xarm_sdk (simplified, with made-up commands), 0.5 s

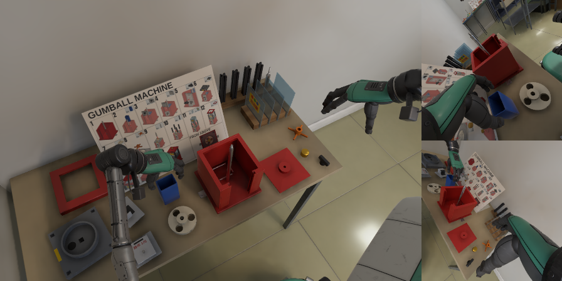R 428 -300 318, 0 1 -100, 91 42 1, 96, tips 15 -12 123, 21 106 124, 4 106 125, -13 107 122, -28 104 102. L 601 159 125, 0 0 -100, 1 100 0, 70, tips 15 -4 125, 24 -89 126, 7 -89 125, -10 -40 66, -22 -39 60. Base. Camera 198 247 925, 48 -29 -83, -50 -86 1
right.set_servo_cartesian([428.2, -300.4, 318.0, 179.6, -0.5, 114.6])
right.set_gripper_position(850)
right.move_thumb(15.0, -12.1, 123.1)
right.move_index(21.1, 105.7, 124.2)
right.move_middle(4.0, 106.3, 125.3)
right.move_ring(-12.5, 106.7, 121.6)
right.move_little(-28.1, 104.4, 102.2)
left.set_servo_cartesian([600.8, 158.7, 125.5, -179.8, 0.0, 179.7])
left.set_gripper_position(620)
left.move_thumb(15.1, -4.3, 124.8)
left.move_index(23.9, -89.4, 125.6)
left.move_middle(6.8, -89.4, 125.3)
left.move_ring(-10.1, -40.4, 65.6)
left.move_little(-21.7, -38.7, 59.6)
base.move(0.0, 0.0, 0.0)

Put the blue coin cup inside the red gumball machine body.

right.set_servo_cartesian([428.1, -300.5, 318.0, 179.6, -0.5, 114.6])
right.move_thumb(14.9, -12.0, 123.1)
left.set_servo_cartesian([600.7, 158.5, 111.7, -179.5, 0.3, 179.7])
left.set_gripper_position(618)
left.move_thumb(15.3, -4.3, 124.8)
left.move_index(23.8, -89.7, 125.6)
left.move_middle(6.9, -89.6, 125.3)
left.move_ring(-10.2, -40.6, 66.1)
left.move_little(-21.5, -38.7, 59.6)
